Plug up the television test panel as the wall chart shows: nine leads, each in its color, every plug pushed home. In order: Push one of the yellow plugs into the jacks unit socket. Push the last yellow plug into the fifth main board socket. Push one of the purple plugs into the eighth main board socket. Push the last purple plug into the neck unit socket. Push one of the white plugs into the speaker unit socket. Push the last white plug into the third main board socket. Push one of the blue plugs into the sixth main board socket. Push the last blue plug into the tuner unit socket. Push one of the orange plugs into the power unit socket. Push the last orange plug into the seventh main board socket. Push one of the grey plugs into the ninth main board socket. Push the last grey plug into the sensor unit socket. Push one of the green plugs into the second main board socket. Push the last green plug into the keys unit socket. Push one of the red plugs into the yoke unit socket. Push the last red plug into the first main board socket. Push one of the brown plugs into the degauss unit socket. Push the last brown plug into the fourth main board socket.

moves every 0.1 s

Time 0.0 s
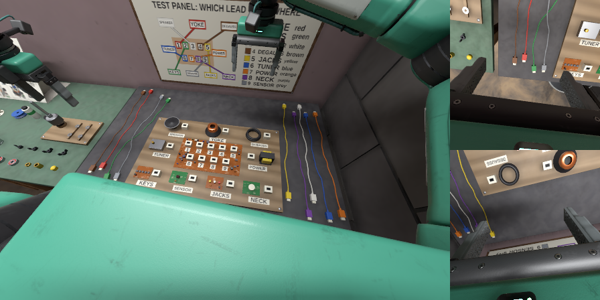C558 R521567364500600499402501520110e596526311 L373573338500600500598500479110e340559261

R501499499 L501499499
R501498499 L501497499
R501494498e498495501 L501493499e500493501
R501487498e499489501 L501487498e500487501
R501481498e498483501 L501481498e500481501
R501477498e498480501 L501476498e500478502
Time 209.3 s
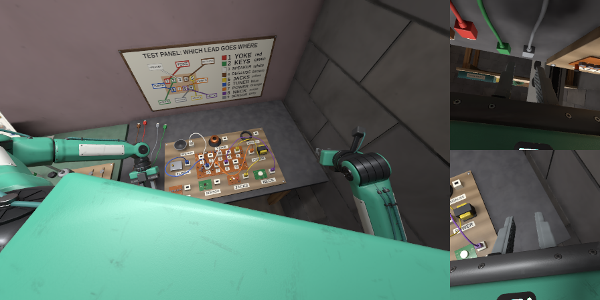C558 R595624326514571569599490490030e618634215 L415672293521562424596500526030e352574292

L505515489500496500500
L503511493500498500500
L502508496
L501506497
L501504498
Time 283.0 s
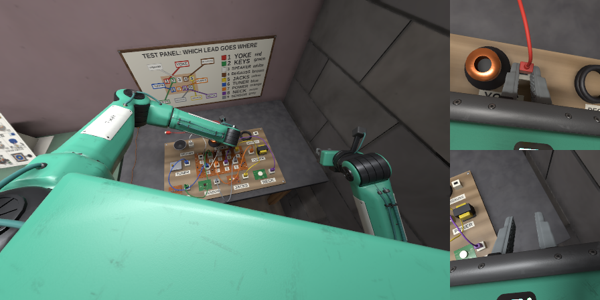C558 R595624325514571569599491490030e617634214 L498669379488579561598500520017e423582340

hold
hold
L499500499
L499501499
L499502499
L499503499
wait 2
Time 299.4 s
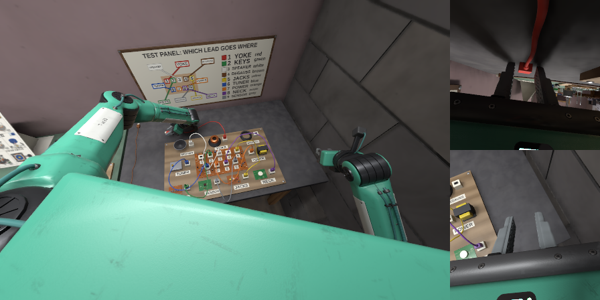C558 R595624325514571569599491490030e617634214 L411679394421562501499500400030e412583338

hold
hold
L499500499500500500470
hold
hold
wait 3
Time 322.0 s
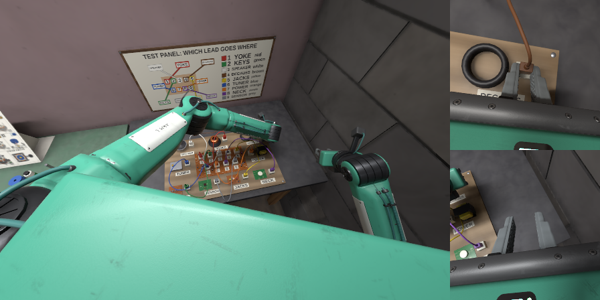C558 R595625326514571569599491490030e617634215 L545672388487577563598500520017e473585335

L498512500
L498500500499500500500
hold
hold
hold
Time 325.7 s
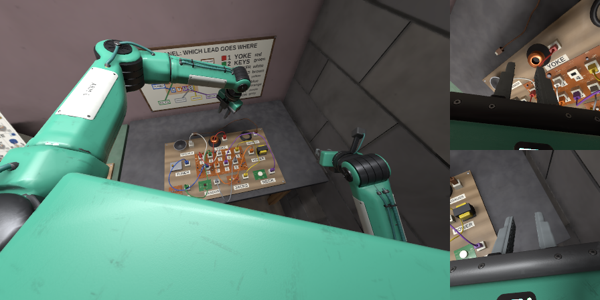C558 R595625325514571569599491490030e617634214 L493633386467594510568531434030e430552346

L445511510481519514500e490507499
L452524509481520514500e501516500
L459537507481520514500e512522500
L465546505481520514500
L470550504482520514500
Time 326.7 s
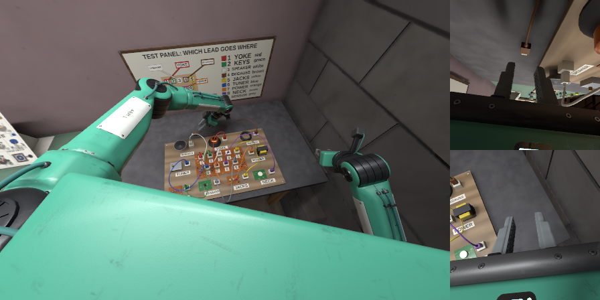C558 R595625325514571569599491490030e617634213 L462667392432573492512499401030e441576343

L498502499
hold
hold
L497501500500497501503
L494504500500494502500
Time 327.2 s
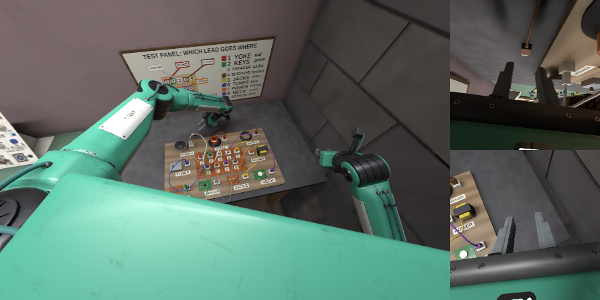C558 R595625325514571569599491490030e617634213 L461668393432573490514500401033e442577343

L489508499499490502500
L485511498499488503500
L483515497500489503500
L484518496500493502500
L488516496
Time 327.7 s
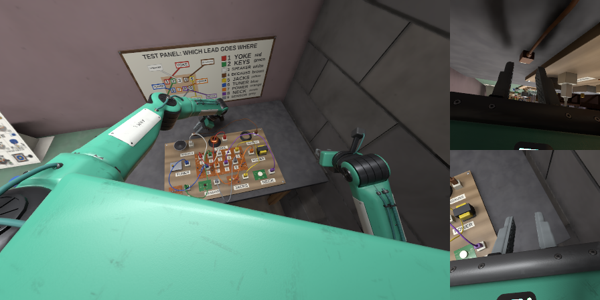C558 R595625325514571569599491490030e617634213 L454676392432569478530499405033e446586340

L492513497500499500500
L495510498
L497507498
L498504498
hold
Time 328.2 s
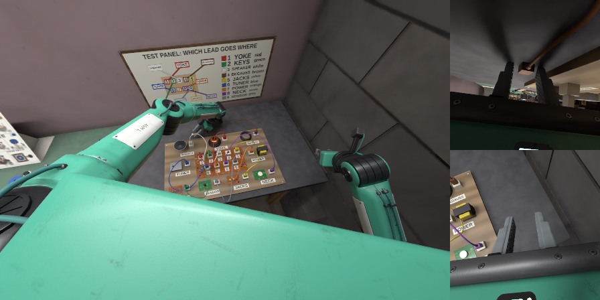C558 R595625325514571569599491490030e617634213 L452680392432569478531500405033e448590338

hold
hold
L499501498500500500467
hold
hold
L498501499
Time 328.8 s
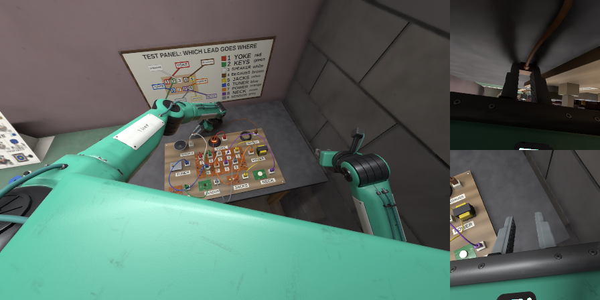C558 R595625326514571569599491490030e617634214 L452680392431569478531500405017e448590338

hold
hold
L499497499
L500493499e499492503
L502485499499501498500
L504477498498503496500
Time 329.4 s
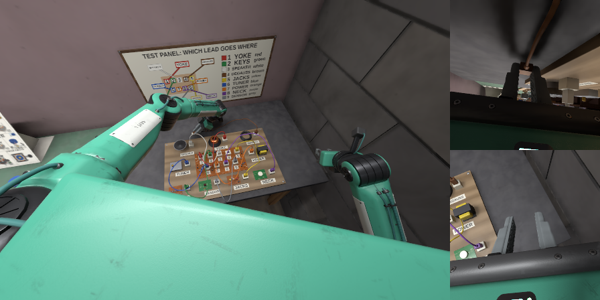C558 R595625325514571569599491490030e617634213 L453676391432570478529498404017e446586339

L506469497496506492500
L509464495493509489500
L511460494491512485500
L512459492489514482500e467464506
L513458491489515481500
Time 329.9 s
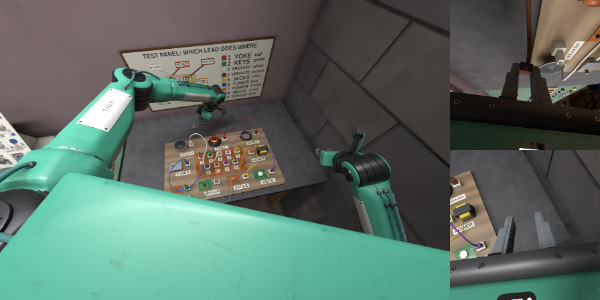C558 R595625325514571569599491490030e617634214 L459656389447582480506481402017e429569344

L513458491488516481500
L514457491488516481500
L514457491488516481500
L514458490489516481500e480481497
L515461489489515481500
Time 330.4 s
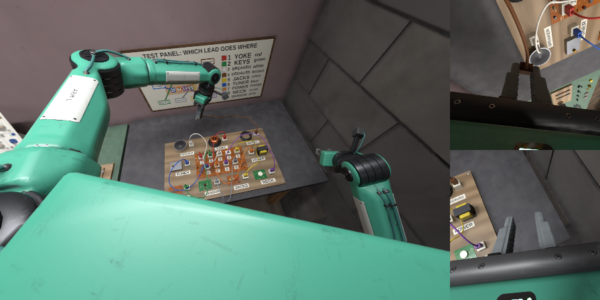C558 R595625325514571569599491490030e617634214 L467634384470592475468466411017e414556343

L519467486489515481500
L523475482489516481500
L527484479489516481500
L531492476488516481500
L533498474488516481500e506513501
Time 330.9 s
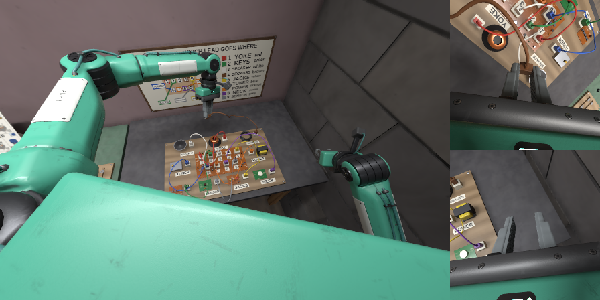C558 R595625325514571569599491490030e617634214 L480625374493592461433467433017e409556342

L533501474489515481500
L531506475489515481500
L529511476489516481500
L526517478489516481500
L524521479489515482500
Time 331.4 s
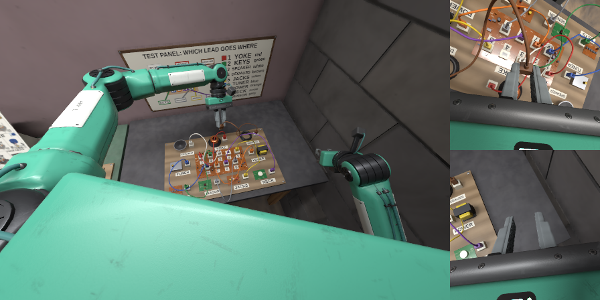C558 R595625325514571569599491490030e617634214 L496631362509582443409483462017e414567342

L521524481490514483500e517527498
L518526483492512485500
L512527488494509489500
L508528491496506493500
L503528495498503496500
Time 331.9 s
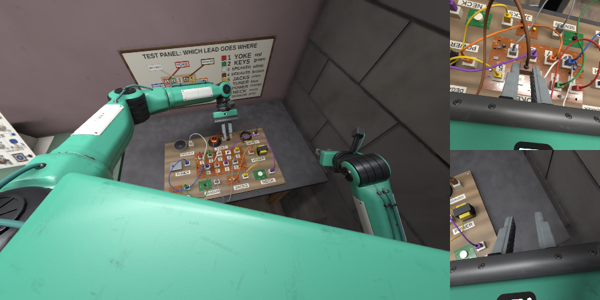C558 R595625325514571569599491490030e617634214 L503645356514571431402499480017e422581341

L501529497e511514497
L499529499e511512497
L499529499e511513496
L499526499e511513496
L499522499
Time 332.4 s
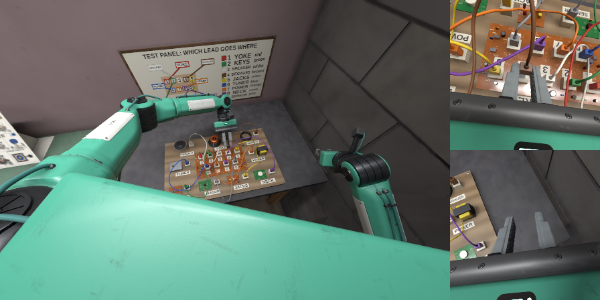C558 R595625325514571569599491490030e617634214 L503660356514571431402500480017e427588339

L499515499
L499511499
L499505499501500500500
hold
hold
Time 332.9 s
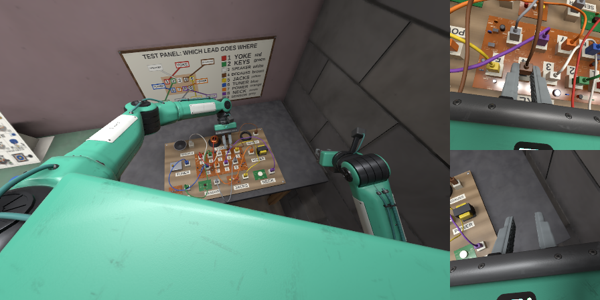C558 R595625325514571569599491490030e617634214 L503664356514572432402500480017e429591338

hold
L499500499
L499502499
L499504498
L499505498
L499505498
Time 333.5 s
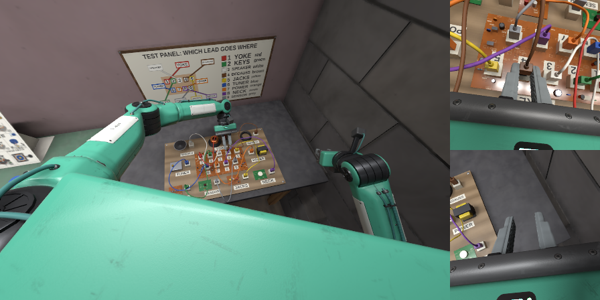C558 R595625325514571569599491490030e617634214 L503666356514572432402500480017e429592337

L500505498
L500505498
L499505499
L499505499
L499505499
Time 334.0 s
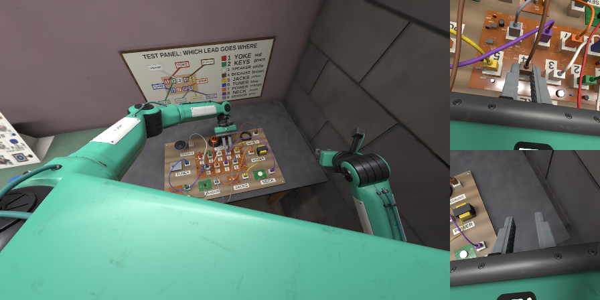C558 R595625325514571569599491490030e617634214 L503669356514571431402500480017e430593337

L499506499
L499508499
L499509499
L499510499
L499509499
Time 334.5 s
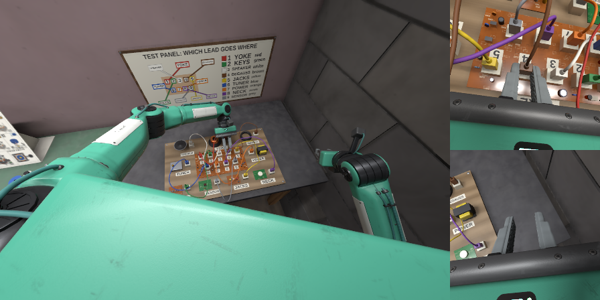C558 R595625326514571569599491490030e617634214 L504671356514571431402500480017e432595337

L499511499
L499500500500500500500
L499500499501500500500
hold
hold
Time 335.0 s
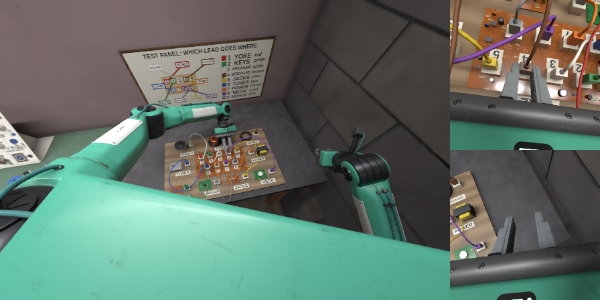C558 R595625326514571569599491490030e617634214 L503670355514570430402500480017e432595336

hold
hold
L499500499501499501500
hold
L499500499501500500500
hold
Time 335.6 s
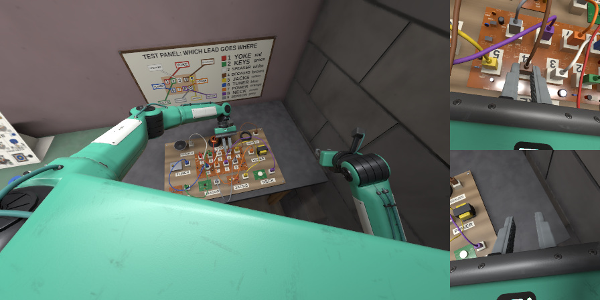C558 R595625325514571569599491490030e617634214 L503671355514571431402500480017e431595336

hold
L499500499500500500513
hold
hold
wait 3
L499498500
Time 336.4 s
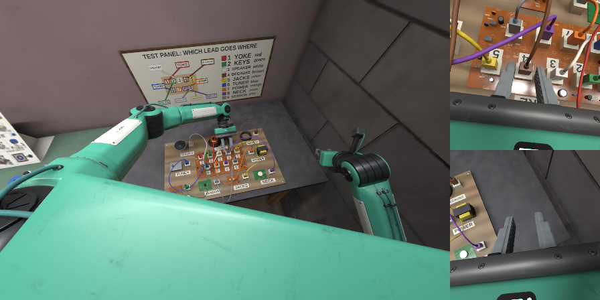C558 R595625325514571569599491490030e617634214 L503671355514571431402500480030e431595336

L499495502
L498490506
L497484510
L495476515
L494469519
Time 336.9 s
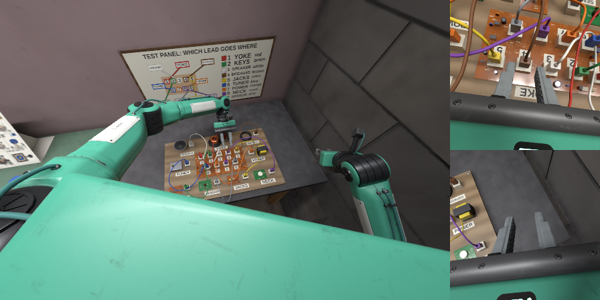C558 R595625325514571569599491490030e617634214 L502663361514571431402500480030e431592338

L491463519501500500500e498478509
L486458516
L478456508502500501500
L470456500504500501500
L464456493505500501500e452473498
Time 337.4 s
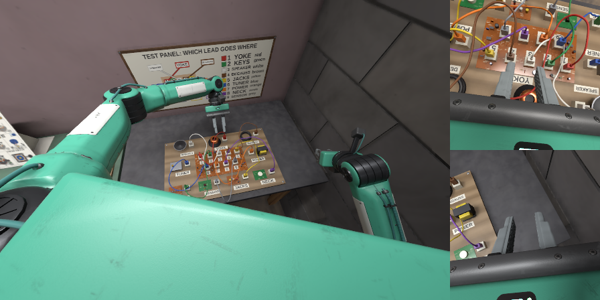C558 R595625325514571569599491490030e617634213 L491641366514575435402500480030e419580340

L459458489506500501500
L454462486508500502500
L450467484509500502500
L447472482509500502500e444477477
L445475482510500502500e445478472
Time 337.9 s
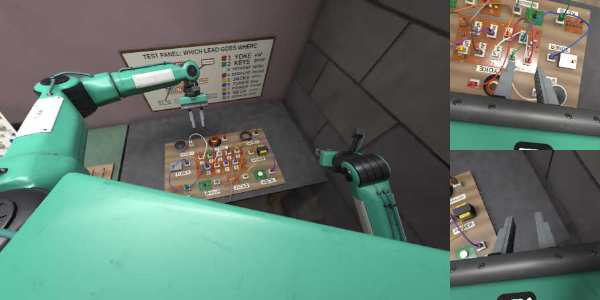C558 R595625325514571569599491490030e617634213 L467624358511585448402500479030e390566332

L444478482510500502500e449480469
L443479482510501503500
L443479482511501503500
L443479482512500503500
L443478483513500503500
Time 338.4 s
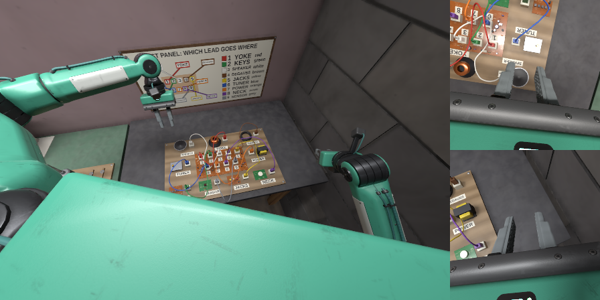C558 R595625325514571569599491490030e617634214 L437613350507594467402500479030e363557312

L443478483513500503500
L443479483514500503500
L444479483514500503500
L448479484513500504500
L454481486512501503500
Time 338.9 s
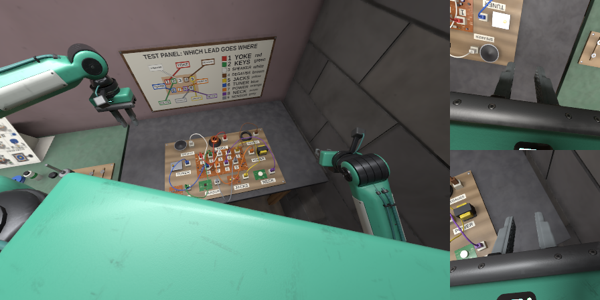C558 R595625326514571569599490490030e618634214 L409603342502600492402500480030e345552282

L464485489509501503500
L475489492506500502500
L486493496504500501500
hold
hold
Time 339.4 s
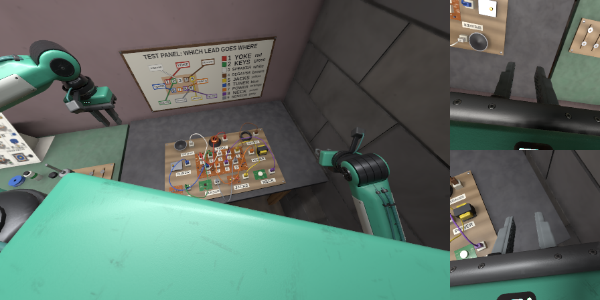C558 R595625326514571569599490490030e617634214 L399599340500600501402500480030e341551267

hold
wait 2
L502499498
hold
L502499498
hold
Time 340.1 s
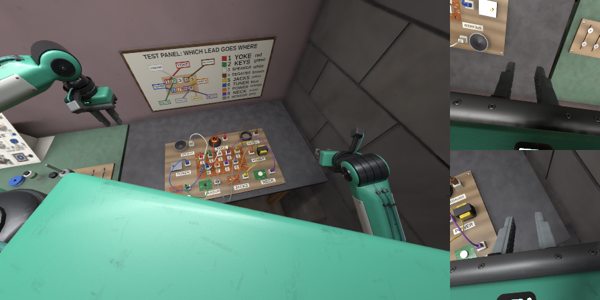C558 R595625326514571569599490490030e617634214 L399599339500600501402500480030e341551267

hold
hold
hold
hold
hold
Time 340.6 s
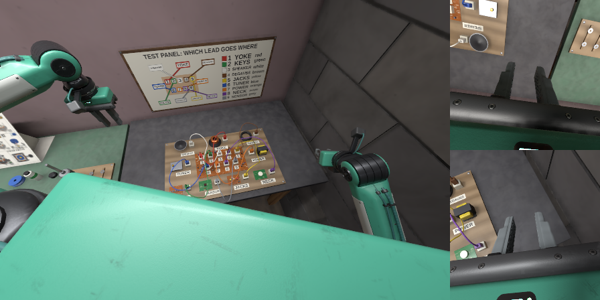C558 R595625326514571569599490490030e617634214 L399599339500600501402500480030e341551267

hold
hold
hold
hold
hold
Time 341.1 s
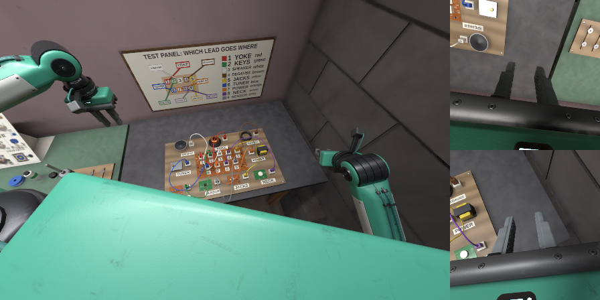C558 R595625326514571569599490490030e617634214 L399599339500600501402500480030e341551267

done
